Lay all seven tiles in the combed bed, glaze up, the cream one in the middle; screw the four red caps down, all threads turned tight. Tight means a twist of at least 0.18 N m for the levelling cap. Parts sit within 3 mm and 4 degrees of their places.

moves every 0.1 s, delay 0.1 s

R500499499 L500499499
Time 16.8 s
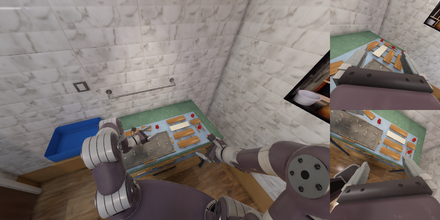C544 R548639324470573562561465571094e553537256 L476672376575510565566480427094e437599324

B500500503
B502500511
B504500523
B505499535
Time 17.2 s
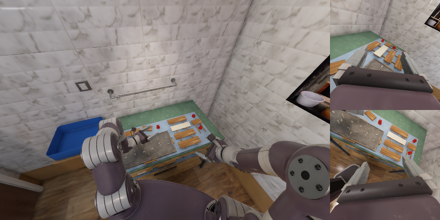C544 R548639324470573562561465571094e553537256 L476672376575510565566480427094e438599325

B506499545
B508499553
B509499561
B510499568
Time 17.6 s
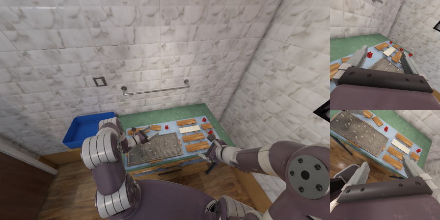C544 R548639324470573562561465571094e553537255 L476672376575510565566480427094e439599326

B511499574
B511499576
B511499578
B511499578
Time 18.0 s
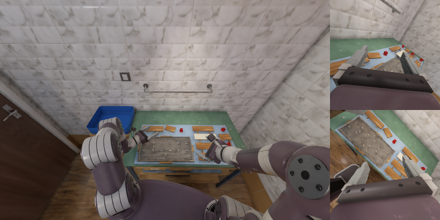C544 R548639324470573561561465571094e553537254 L476672376575510565566480427094e439599325

B511499576
B511500572
B510500566
B508499559
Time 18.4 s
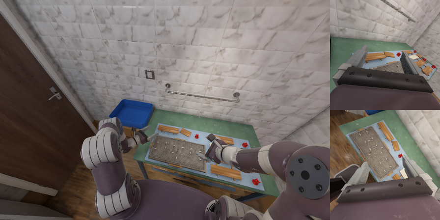C544 R548639324470573561561465571094e552537256 L476672376575510565566480427094e437599324

B507499551
B506499542
B505499531
B503500520
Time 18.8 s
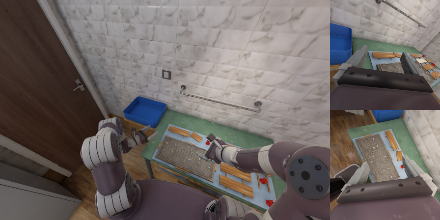C544 R548639324471573561561465571094e553537255 L476672376575510565566480427094e438599325

B501500509
hold
hold
hold
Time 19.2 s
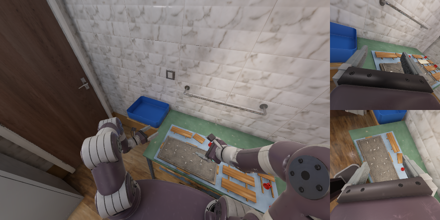C544 R548639324471573561561465571094e553537256 L476672376575510565566480427094e437599324

R501500499
hold
hold
hold
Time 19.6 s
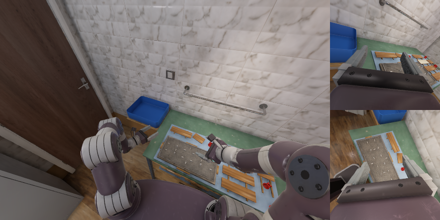C544 R548639324470573561561465571094e553537256 L476672376575510565566480427094e437599324

L485484507503497501500
L470469515506493502500
L464463516506492503500
L464463514506492503500
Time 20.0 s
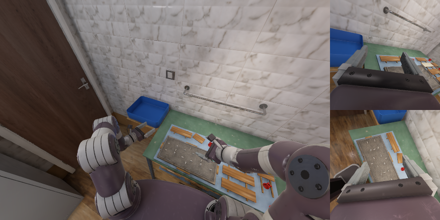C544 R548639324470573561561465571094e553537256 L467664380570508571571485431094e435595322

L464462511507492503500
L464462509507492503500
L465461506506492503500
L465461503506492504500
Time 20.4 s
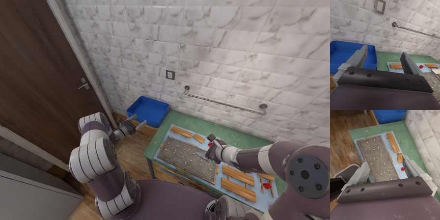C544 R548639324470573561561465571094e553537256 L449645385560504580580496440094e429581314

L465460501507492504500
L466459498507492504500
L467459495506492504500
L467459493506492504500
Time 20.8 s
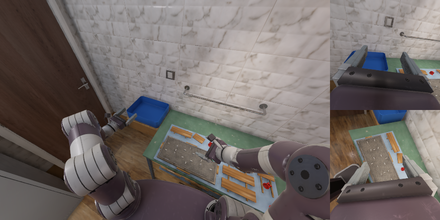C544 R548639324470573561561465571094e553537256 L436630385551500586586505449094e428573308

L468459490506491505500
L470459488506491505500
L472458485506491505500
L475461484506492505500
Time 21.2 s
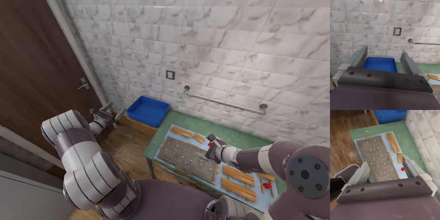C544 R548639324470573561561465571094e553537256 L422612380539496592591516462094e429563297

L485475490504495504500
hold
L500499500
hold
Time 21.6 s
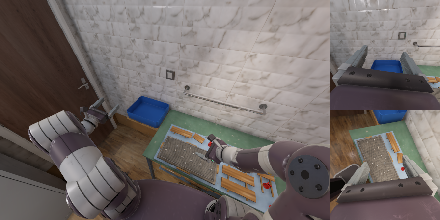C544 R548639324470573562561465571094e553537257 L416604376533494594593521469094e431557291

hold
R501500499500499499500
R501502499499497498500
R502505499499493495500
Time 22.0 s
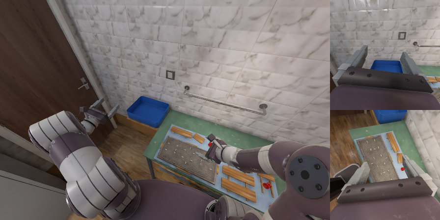C544 R548639324471574561560464572094e553537256 L416604376533493594593521469094e431557291

R504508498498489492500
R506511498497486490500
R507514498497482487500
R511516499497479484500e505505515
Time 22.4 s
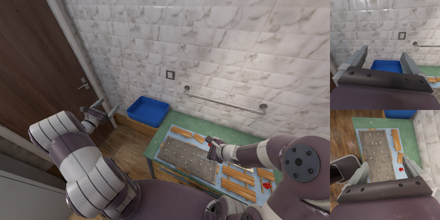C544 R550644323470579553541461582094e555537260 L416604376533493594593521469094e431557291

R515518499497475482500e506507515 Le501500499
R519519500497472480500
R524520502497469477500
R529520506498466475500
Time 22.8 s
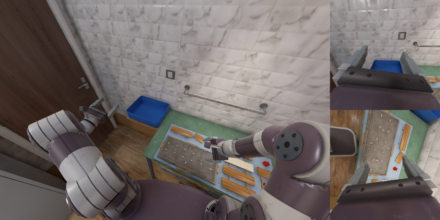C544 R557651323476589538493459591094e558539268 L416603376533493594593521469094e432557291

R533520511499463474500
R537519516499460473500
R539518523500458472500
R540516531502455470500
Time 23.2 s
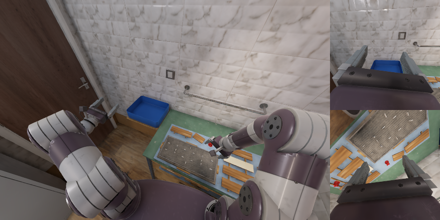C544 R571660329493596527431476568094e562543280 L416603376533493594593521469094e431557291

R540511541505451468500
R540505553508446465500
R538496565510442461500
R531487573512438457500
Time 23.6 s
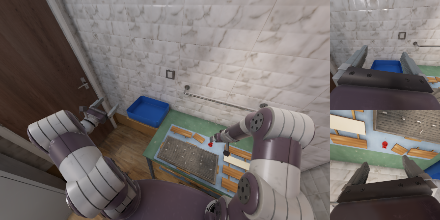C544 R589664349515591539401517497094e566552290 L416603376533494594593521469094e431557290

R520481576514436455500
R506480573514436454500
R493480564514439454500
R481482553515441454500
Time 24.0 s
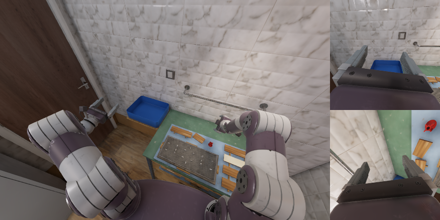C544 R595658382514568571471572437094e570563299 L416603376533494594593521469094e431557290

R472486540515443456500
R467493527515445458500
R465500515515448461500
R467506504514452465500
